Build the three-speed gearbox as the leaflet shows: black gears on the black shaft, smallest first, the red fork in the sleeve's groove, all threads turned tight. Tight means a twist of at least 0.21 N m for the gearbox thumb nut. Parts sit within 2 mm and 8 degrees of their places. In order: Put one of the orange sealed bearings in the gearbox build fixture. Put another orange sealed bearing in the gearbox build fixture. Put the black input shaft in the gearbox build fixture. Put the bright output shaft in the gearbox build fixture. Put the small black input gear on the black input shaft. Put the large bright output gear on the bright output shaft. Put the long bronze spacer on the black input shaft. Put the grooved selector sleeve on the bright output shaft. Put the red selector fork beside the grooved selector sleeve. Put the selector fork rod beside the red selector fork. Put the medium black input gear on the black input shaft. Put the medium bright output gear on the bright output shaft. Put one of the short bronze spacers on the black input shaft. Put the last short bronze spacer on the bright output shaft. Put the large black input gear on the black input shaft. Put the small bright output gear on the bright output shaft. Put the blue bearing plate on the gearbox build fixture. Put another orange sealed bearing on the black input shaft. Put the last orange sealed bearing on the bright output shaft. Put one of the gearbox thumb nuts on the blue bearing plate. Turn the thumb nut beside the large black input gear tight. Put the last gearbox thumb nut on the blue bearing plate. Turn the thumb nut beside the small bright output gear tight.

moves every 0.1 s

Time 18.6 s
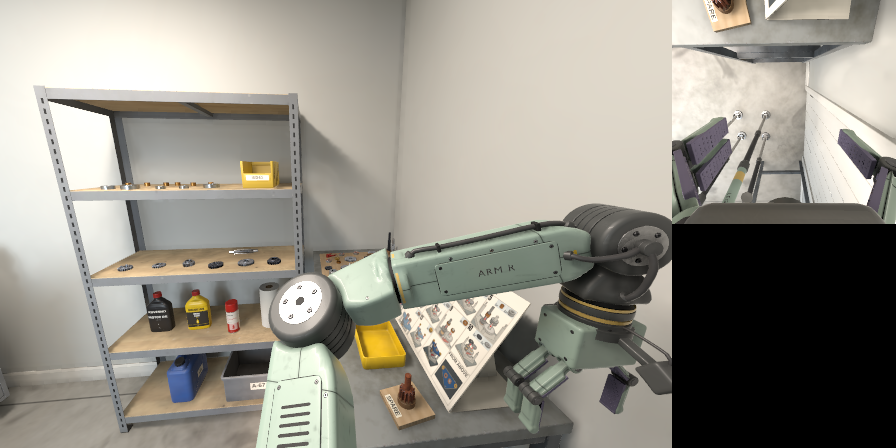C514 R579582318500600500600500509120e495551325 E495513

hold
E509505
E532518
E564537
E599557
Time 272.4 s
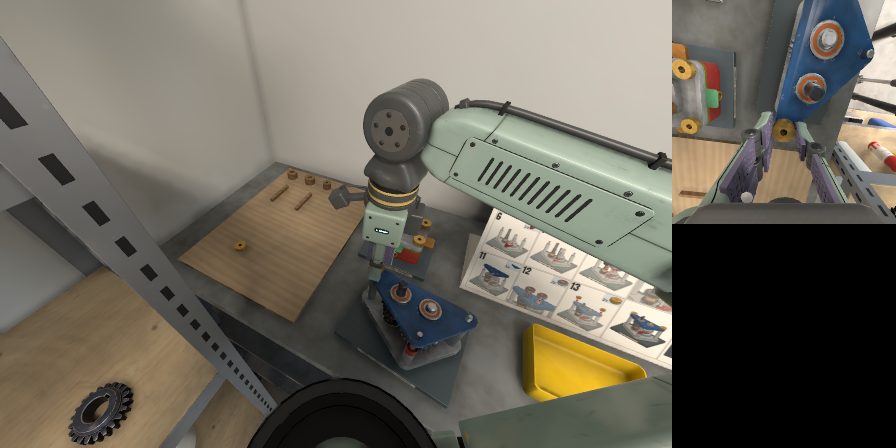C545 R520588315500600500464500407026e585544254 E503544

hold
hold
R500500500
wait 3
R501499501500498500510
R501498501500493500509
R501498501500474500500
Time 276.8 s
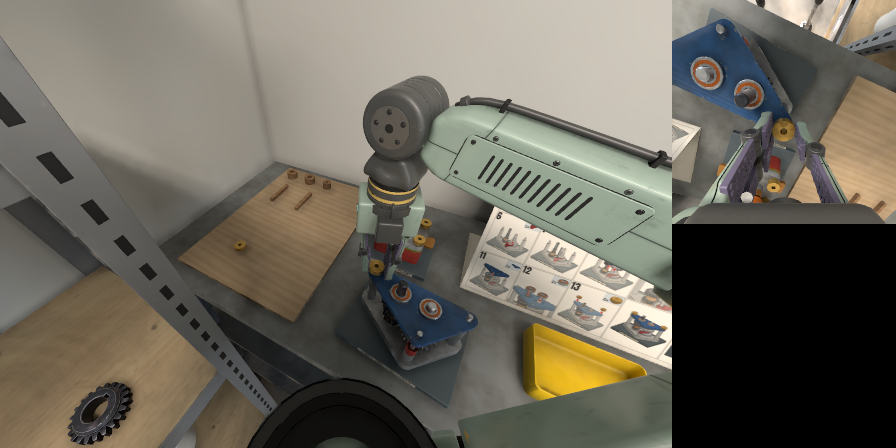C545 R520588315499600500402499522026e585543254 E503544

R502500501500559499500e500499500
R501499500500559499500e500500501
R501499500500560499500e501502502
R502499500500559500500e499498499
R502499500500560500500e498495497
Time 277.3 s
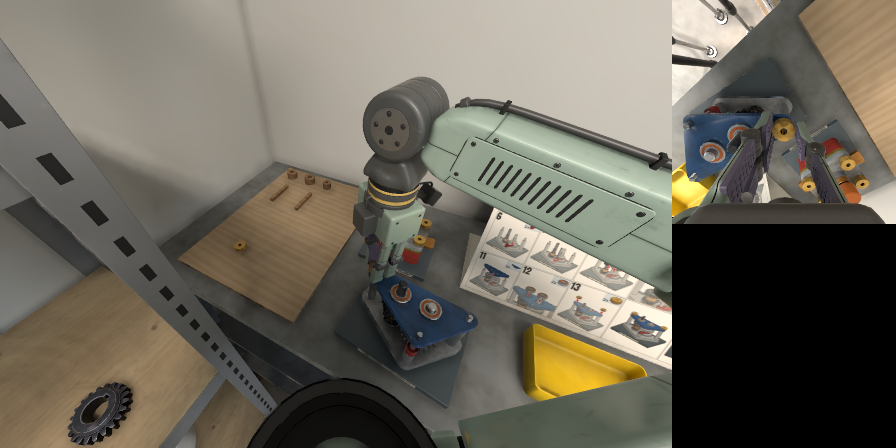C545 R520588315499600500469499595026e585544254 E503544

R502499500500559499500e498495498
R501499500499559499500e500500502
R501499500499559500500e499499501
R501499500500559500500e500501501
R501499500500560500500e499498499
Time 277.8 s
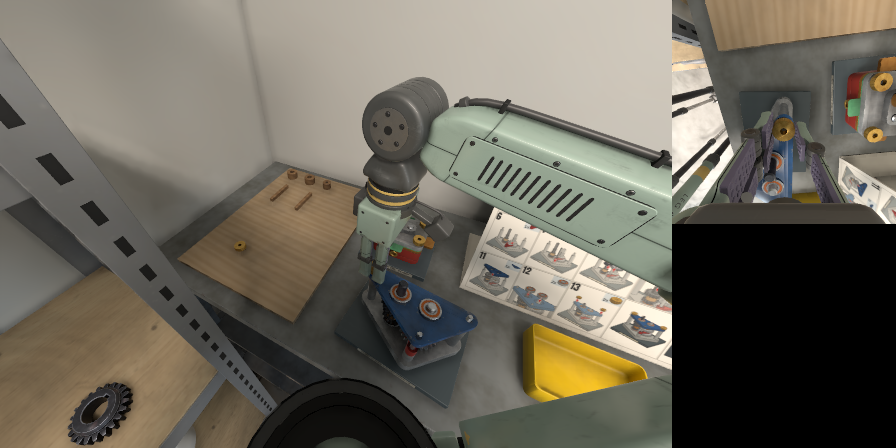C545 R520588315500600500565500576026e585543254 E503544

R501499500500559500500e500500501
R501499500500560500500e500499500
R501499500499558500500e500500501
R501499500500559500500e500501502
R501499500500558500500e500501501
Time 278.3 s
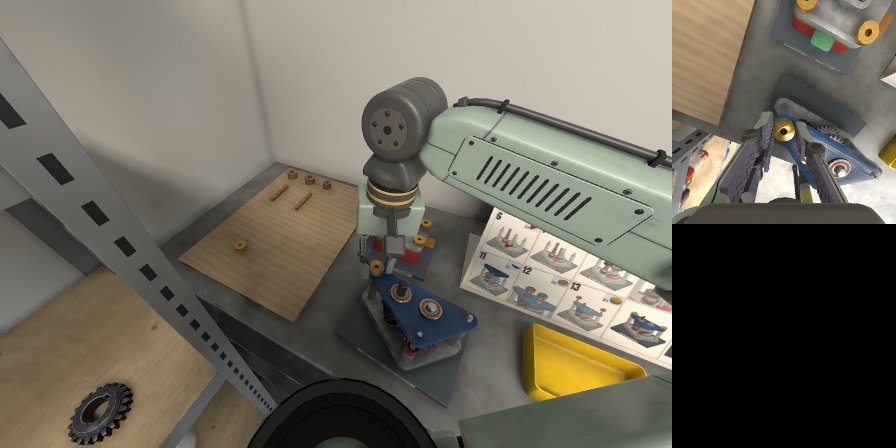C545 R520588315500600500599500483026e585543254 E503544

R501499500500559500500e499496497
R501499500500559500500e499498498
R501499500500558500500e499499499
R501499501500558500500e500500500
R501499501500559500500e501502501
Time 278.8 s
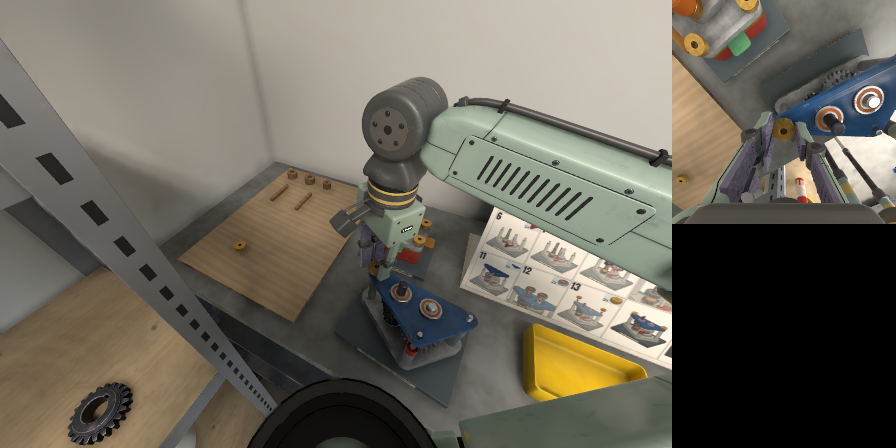C545 R520588315500600500536500407026e585543254 E503544

R501499501500559500500e499498499
R501499501500556500500e500500500
R501499501500535500500e501502502
R501499501500514500500
hold
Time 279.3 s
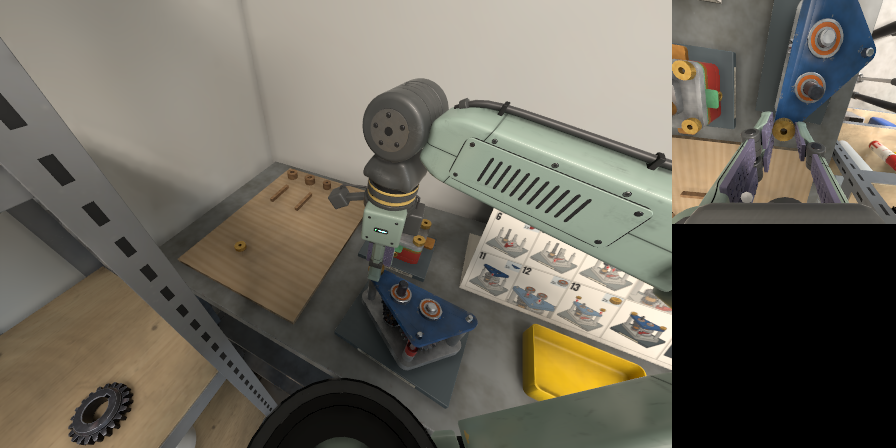C545 R520588315500600500464500407026e585544254 E503544

hold
R500500500
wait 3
R501499500500498500510
R501498501500493500509
R501498501500476500500
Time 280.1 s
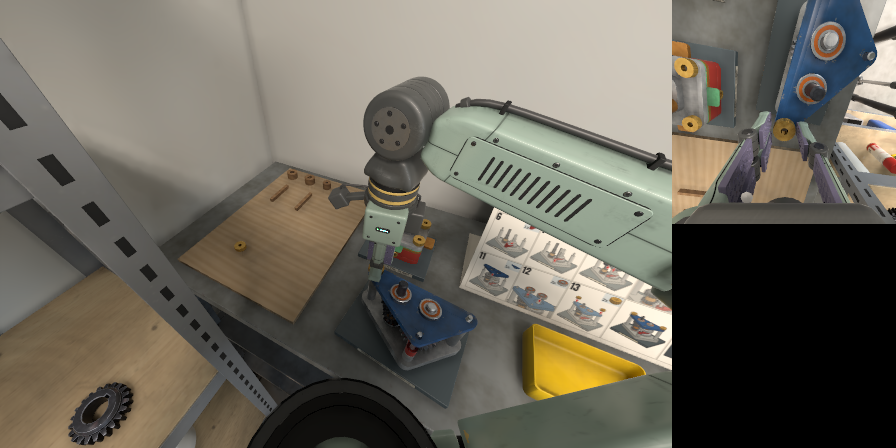C545 R521588315500600500471500404034e585544255 E503544

R500499500500457500500e505517513
R500500500500447500500e504516512
R500500500500447499500e502507506
R500500500500447500500e500501502
R500500500500446500500e500501502
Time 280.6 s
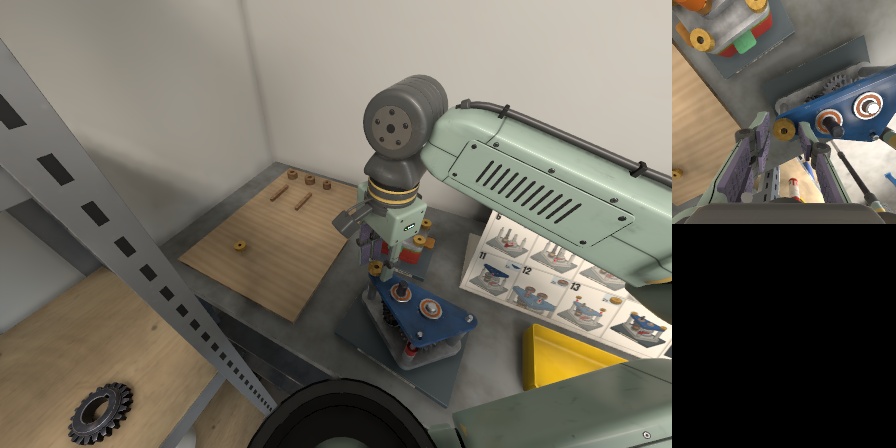C545 R521588315500600500559500419035e587550259 E503544

R500500500500446500500e501503502
R500501500500445500500e500501501
R500500500500445500500e500499499
R500500500500446500500e500501501
R500500500500446500500e500502502
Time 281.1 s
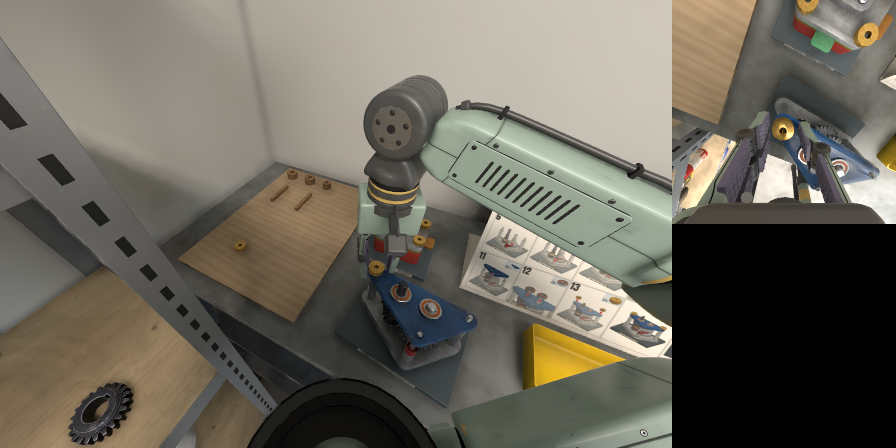C545 R521588315500600500600500504035e587551260 E503544

R500500500500447500500e500500500
R500500500500447500500e500498499
R500500500500446500500e499495497
R500500500500446500500e500498498
R500500500500446500500e501501499
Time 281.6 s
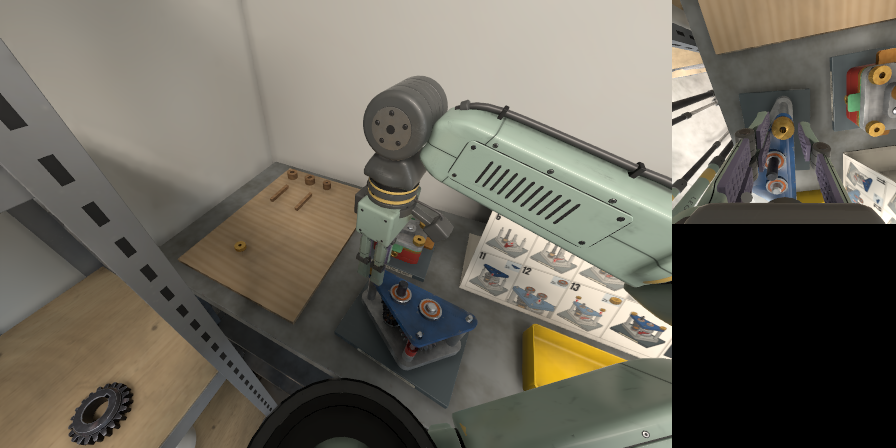C545 R521588315500600500554500584035e587550259 E503544

R500500500501445500500e500501499
R500500500500446500500e500499499
R500500500500447500500e500501501
R500500500500446500500e501503502
R500500500500446500500e501501500
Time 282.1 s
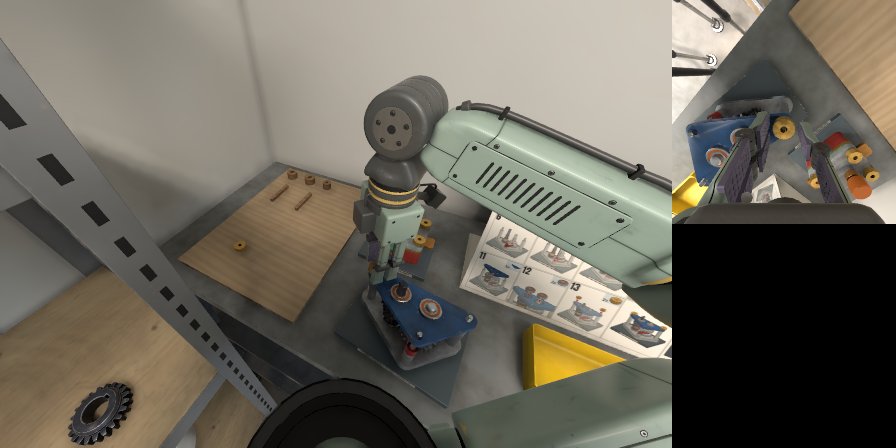C545 R521588315500600500460500592035e587551259 E503544

R500500500500446500500e500499499
R500500500500446500500e500500500
R500500500500447500500e501503501
R500500500500446500500e501501500
R500500500500449500465e501501500
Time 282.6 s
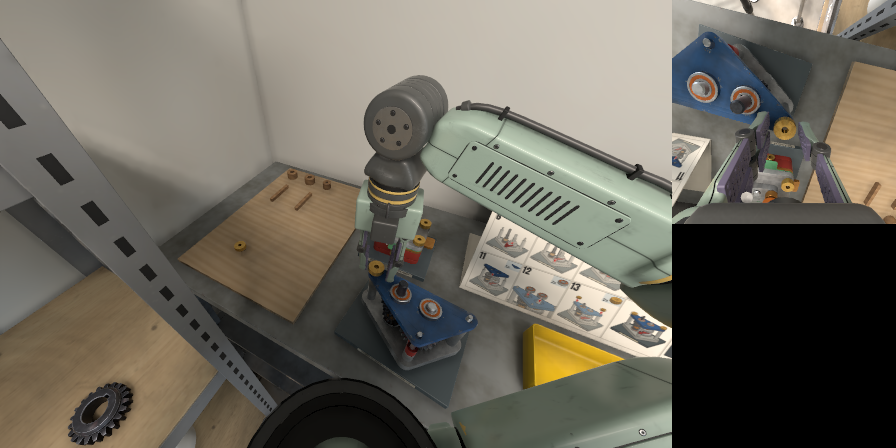C545 R521588315500600500402500521035e587552260 E503544

R500500500500470500500e500499499
R500500500500493500500
R501500500500522500500e496484488
R501500500500543500500e492471479
R501500500500554500500e491474482
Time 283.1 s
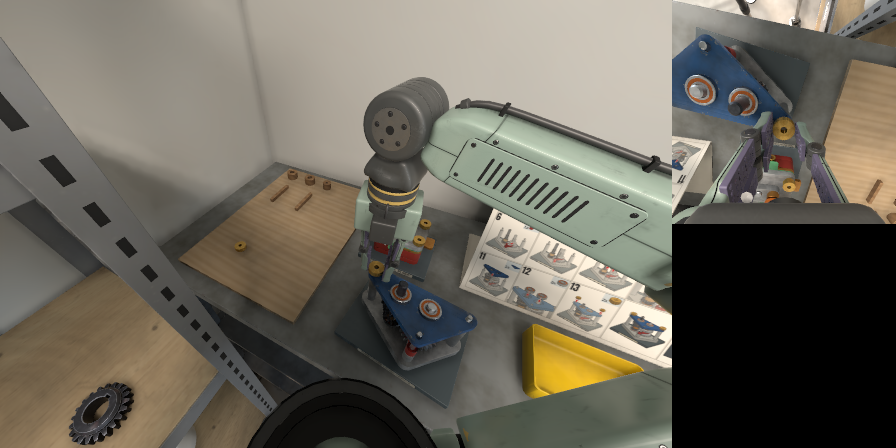C545 R520588315499600500408499540026e586546256 E503544

R501500500500556499500e497491493
R501500500500557499500e499498499
R501500500500557500500e498497499
R501500500500556500500e499498500
R501499500500556500500e501503503
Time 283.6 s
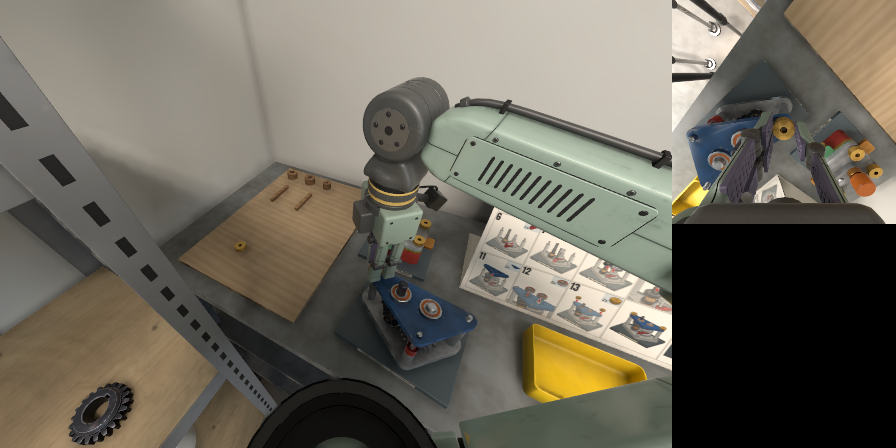C545 R520588315500600501483499599026e585543253 E503544

R501499500499556500500e501503503
R501499500499556500500e499498500
R501499500500556500500e498496498
R501499500500556500500e499498500
R501499500500556500500e500502503
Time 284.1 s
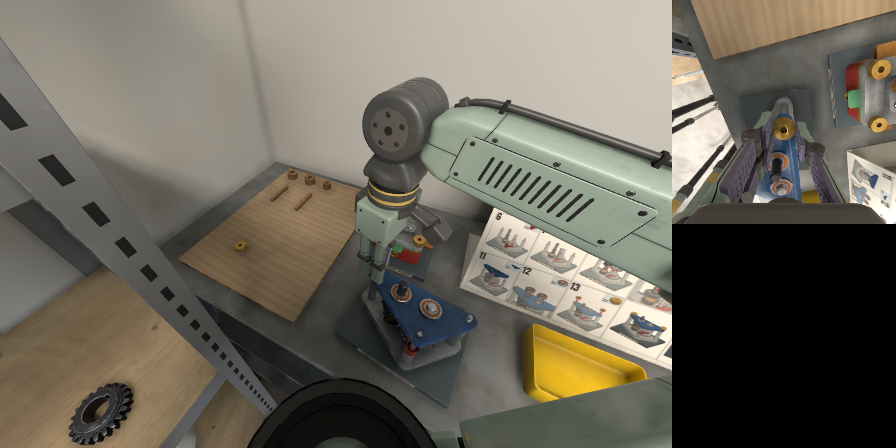C545 R520588315500600500574500568026e585543254 E503544

R501499501500555500500e501503503
R501499501500554500500e499498500
R501499501500555500500e498495498
R501499501500555500500e499498499
R501499501500555500500e501503502
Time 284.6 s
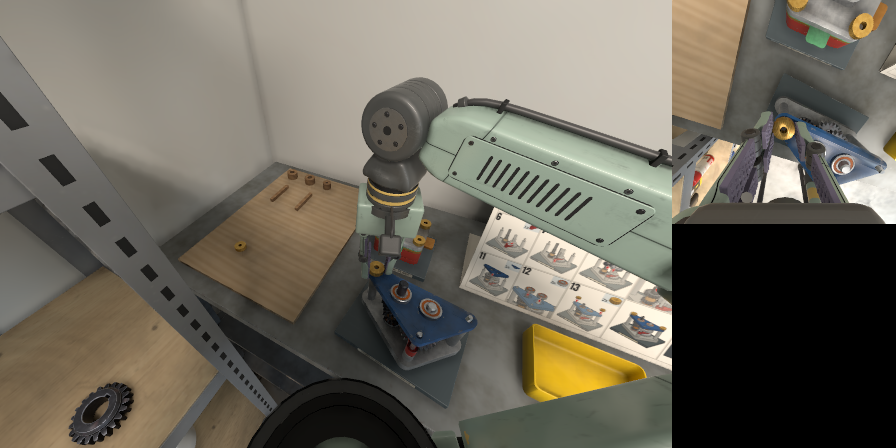C545 R520588315500600500598500478026e585543254 E503544

R501499501500555500500e501503502
R501499501500555500500e499498499
R501499501500546500500e500500500
R501499501500538500500e500499499
R501499501500533500500e501502502
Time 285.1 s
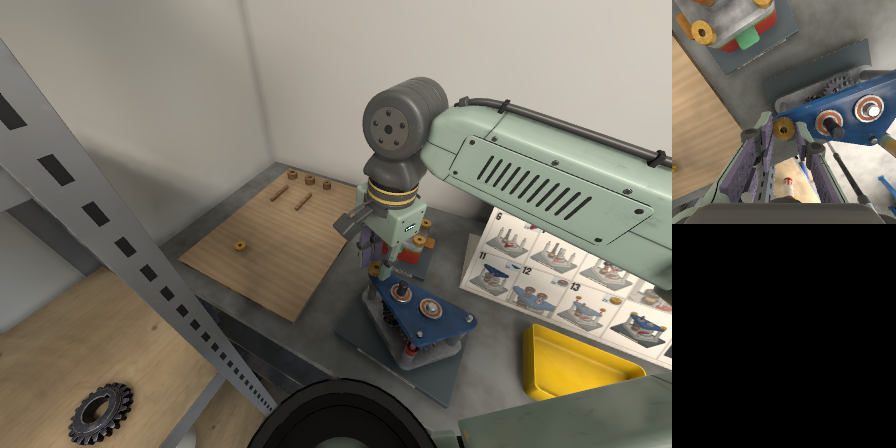C545 R520588315499600499551500414026e585543254 E503544

R501499501500531499500e500498499
R502499501501521499500
hold
hold
hold
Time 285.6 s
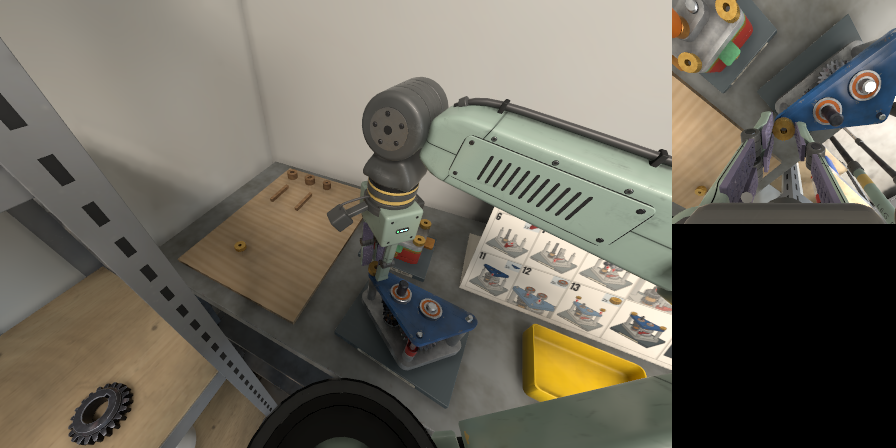C545 R520588315500600500530500404026e585543254 E503544

R501499501500509500500e499498499
R501499501500517500500e501504503
R501499501500514500500
hold
hold
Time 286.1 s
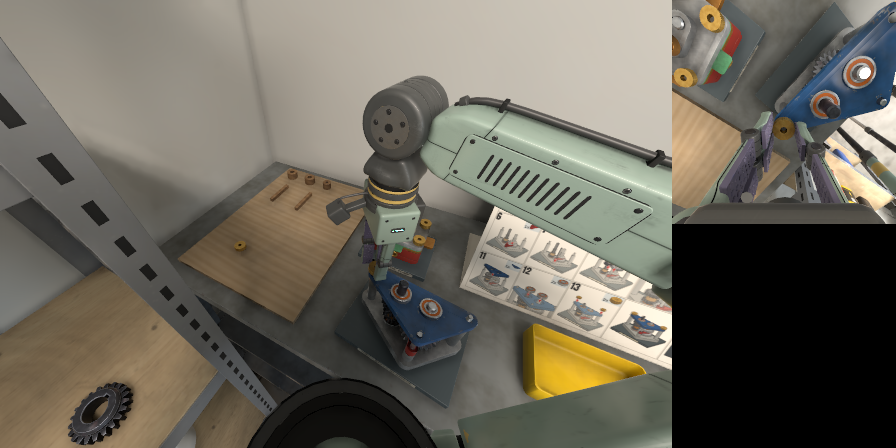C545 R520588315500600499515499401026e585544255 E503544

R501499501501510499500
R501499501501517499500e499497498
R501499500500514500500
hold
hold
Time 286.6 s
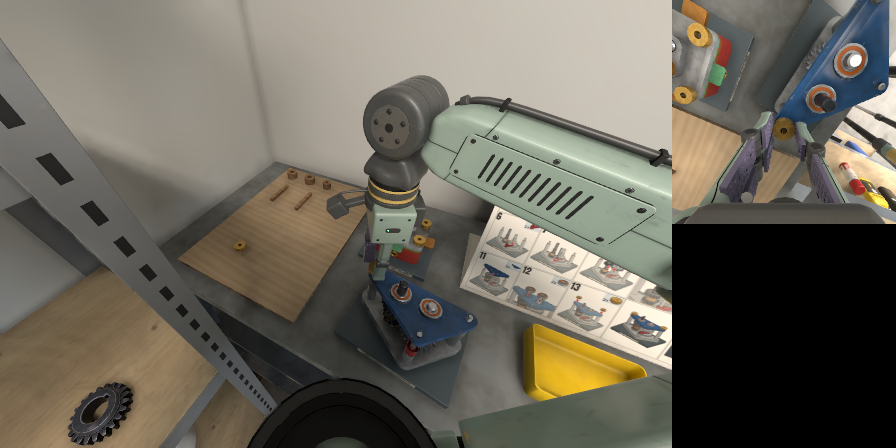C545 R520588315500600499498499400026e585543254 E503544

R501500501500509500500
R501500501500516500500e499497498
R501500501501514499500
Re501501501
hold
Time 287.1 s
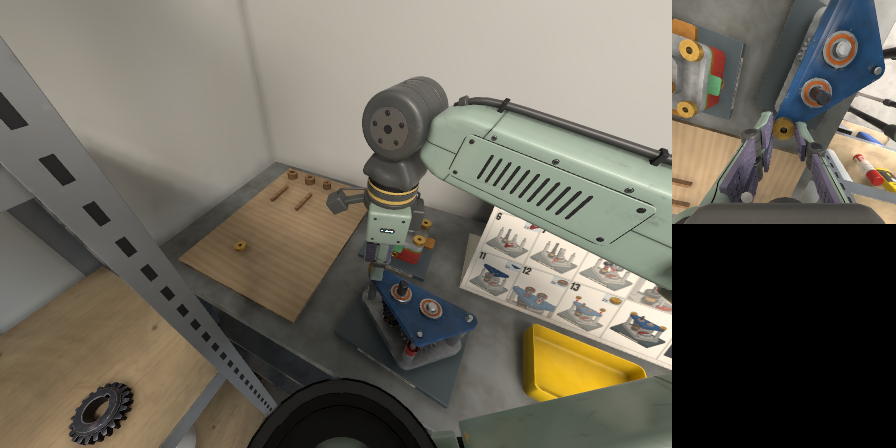C545 R520588315500600500483500401026e585543254 E503544

R501500501500501500500
R500500500500500500500
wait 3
R501500500500500500510
R501500500500500500507
hold
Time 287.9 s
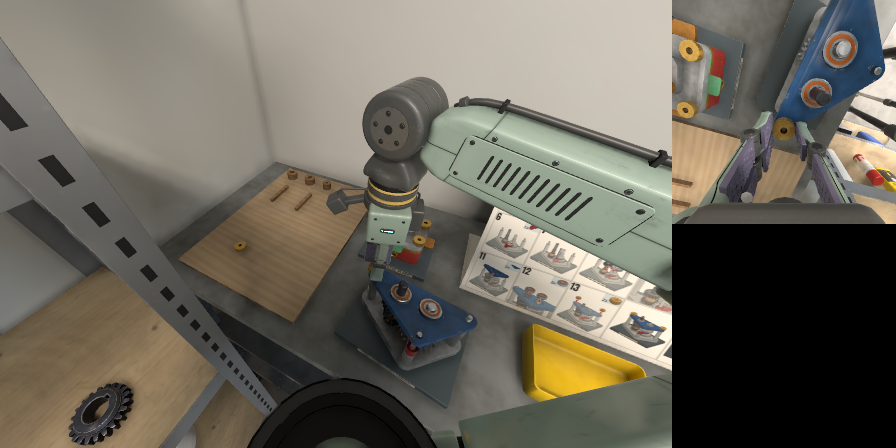C545 R520588315500600500483500401030e585543254 E503544

hold
hold
R500493500
R499484501
R493478504500496500500e497497514
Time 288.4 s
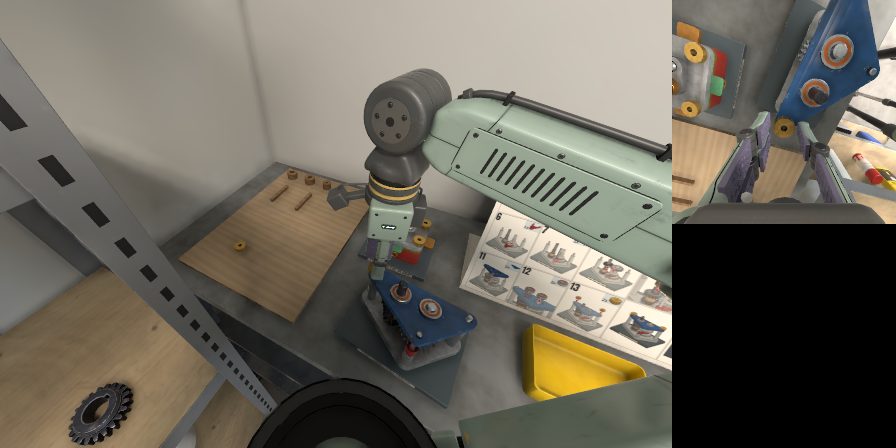C545 R520585315500600500483500401033e584542254 E503544

R484476508500492500504e494495526
R470486514500487500500
R458499519500483500500
R454509521500481500500
R454510522500480500500
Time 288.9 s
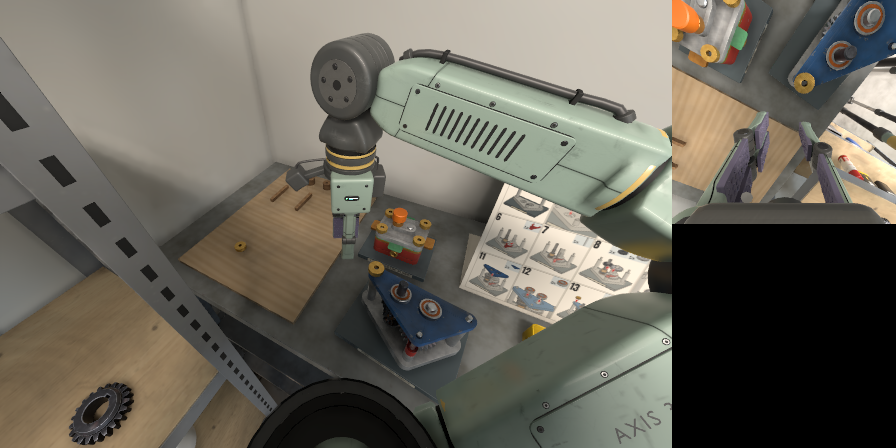C545 R505581323500600499507499400037e578538274 E503544

R456509521501480500500e477502551
R457509520501480500500e476514555
R459510519500480501500e475515550
R460510518500480501500e472510543
R461509518501481501500e471505536
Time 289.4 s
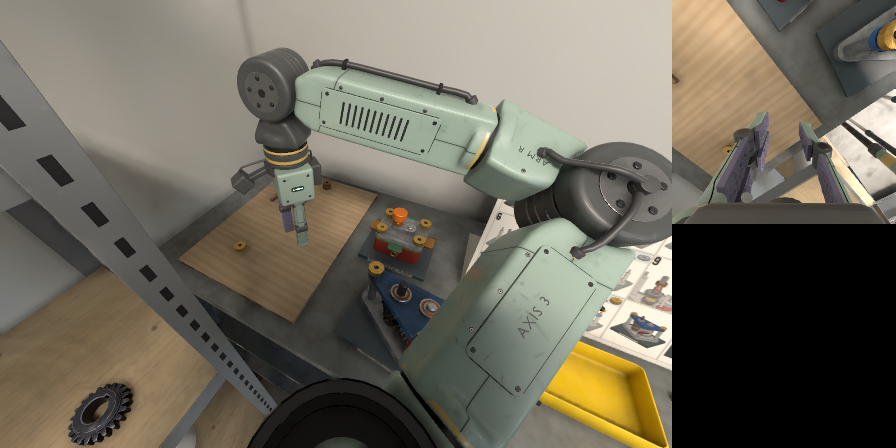C545 R483585333500600499542499409037e564542300 E503544

R461508518501481500500
R460509519501481500500
R460509519500481501500
R458509520500480501500
R457510520501480501500
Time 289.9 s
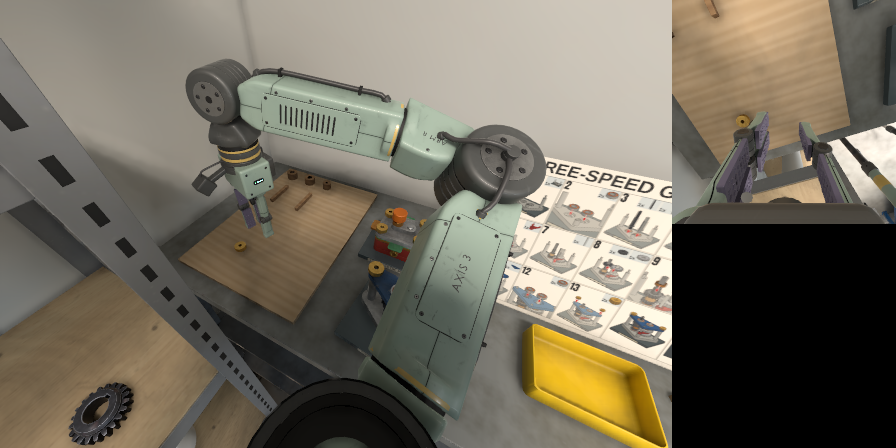C545 R462590343500600499570499428037e547546318 E503544

R457516520501480501500e461509524
R458522519501480500500
R468530515501483500500
R480534510501487501500
R491529506501491501500
